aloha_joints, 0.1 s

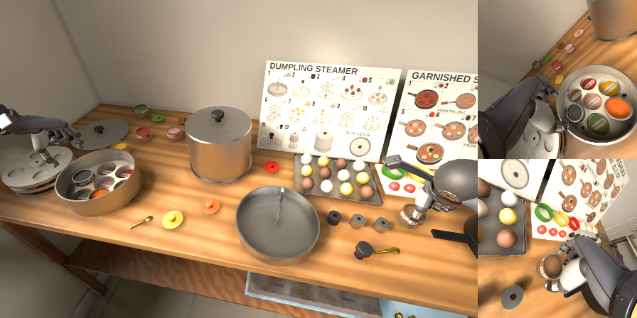R joints 68 70 -74 115 44 -88 81, 510 -391 905, -6 -7 -100, 79 -61 0, 44, tips 15 7 125, 15 87 125, 7 43 74, -10 40 66, -21 39 60. L joints 55 89 -50 90 98 -59 -14, 501 535 991, 0 0 -100, -98 21 0, 40, tips 15 -9 124, 15 -84 126, 6 -43 74, -10 -40 66, -21 -39 59. Torso joints 658. Base. Head 8 43. Camera 132 12 1375, 73 11 -68, 15 -99 0
[0.960, 1.561, -0.871, 1.572, 1.706, -1.028, -0.236, 0.41, 0.015, -0.009, 0.124, 0.015, -0.084, 0.126, 0.006, -0.043, 0.074, -0.010, -0.040, 0.066, -0.021, -0.039, 0.059, 1.184, 1.218, -1.300, 2.009, 0.763, -1.534, 1.418, 0.46, 0.015, 0.007, 0.125, 0.015, 0.087, 0.125, 0.007, 0.043, 0.074, -0.010, 0.040, 0.066, -0.021, 0.039, 0.060, 0.658, 0.000, 0.000, 0.000, 0.147, 0.744]

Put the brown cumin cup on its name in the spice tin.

[0.960, 1.561, -0.871, 1.573, 1.706, -1.028, -0.236, 0.41, 0.015, -0.009, 0.124, 0.015, -0.084, 0.126, 0.006, -0.044, 0.074, -0.010, -0.040, 0.065, -0.021, -0.039, 0.059, 1.169, 1.217, -1.306, 2.005, 0.748, -1.520, 1.427, 0.35, 0.015, 0.016, 0.125, 0.015, 0.077, 0.125, 0.007, 0.043, 0.074, -0.010, 0.040, 0.066, -0.021, 0.039, 0.060, 0.658, 0.000, 0.000, 0.000, 0.147, 0.744]
